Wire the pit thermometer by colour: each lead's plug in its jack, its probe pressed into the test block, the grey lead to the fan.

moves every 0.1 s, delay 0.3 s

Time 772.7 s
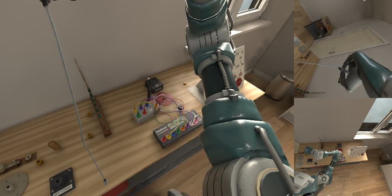C550 R460512305456578544412474460001t517534606i518556608m507545562r490543556l478541551e535541334

hold
hold
R499500497
hold
R500500497
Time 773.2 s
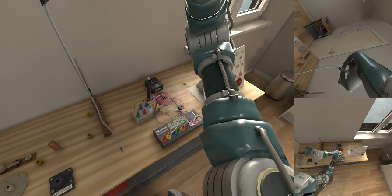C550 R460512305456578544412474460001t517534606i518556608m507545562r490543556l478541551e535541334

hold
hold
hold
hold
hold
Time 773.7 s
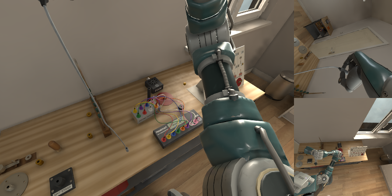C550 R460512304456578544412474460001t517534606i518556608m507545562r490543556l478541551e535541334

hold
hold
hold
hold
hold
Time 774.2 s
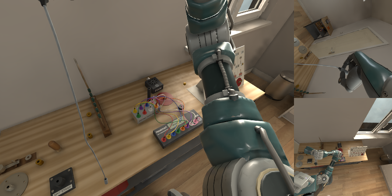C550 R460512304456578544412474460001t517534606i518556608m507545562r490543556l478541551e535541334

hold
hold
hold
hold
hold
